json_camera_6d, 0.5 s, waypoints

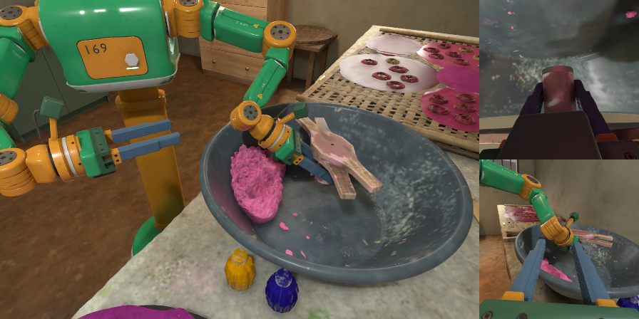R -124 -47 499, 88 -29 39, 48 52 -70, 40. L 200 27 643, 83 50 25, 12 -59 80, 43. Camera 537, -2 -78 -63
{"right": {"position": [-0.124, -0.047, 0.499], "rotation": [0.002, -0.802, -0.598, 0.484, 0.524, -0.701], "gripper": 0.040}, "left": {"position": [0.200, 0.027, 0.643], "rotation": [-0.549, 0.633, 0.546, 0.118, -0.588, 0.800], "gripper": 0.043}}

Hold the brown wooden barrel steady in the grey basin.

{"right": {"position": [-0.124, -0.048, 0.499], "rotation": [0.001, -0.802, -0.598, 0.484, 0.524, -0.701], "gripper": 0.040}, "left": {"position": [0.219, 0.034, 0.685], "rotation": [-0.520, 0.779, 0.349, -0.313, -0.554, 0.771], "gripper": 0.033}}
